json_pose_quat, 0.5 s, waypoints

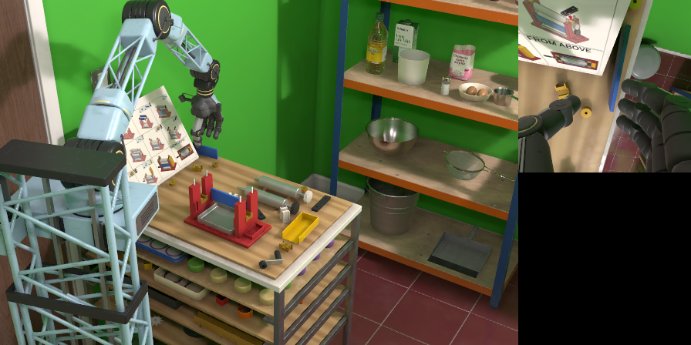R 879 2 114, 6 7 -100, 99 -16 5, 54, tips 0 -47 176, 30 32 178, 0 30 178, -30 30 178. Base. Camera -1330 -820 1347, 83 23 -51, 27 -96 0
{"arm": {"position": [0.879, 0.002, 0.114], "rotation": [0.006, -0.759, -0.650, -0.047], "gripper": 0.054, "thumb": [0.000, -0.047, 0.176], "index": [0.030, 0.032, 0.178], "middle": [0.000, 0.030, 0.178], "ring": [-0.030, 0.030, 0.178]}, "base": [0.000, 0.000, 0.000]}

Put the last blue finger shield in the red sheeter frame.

{"arm": {"position": [0.907, 0.010, 0.087], "rotation": [0.002, -0.793, -0.607, -0.052], "gripper": 0.026, "thumb": [0.000, -0.027, 0.176], "index": [0.030, 0.022, 0.178], "middle": [0.000, 0.022, 0.178], "ring": [-0.030, 0.021, 0.178]}}
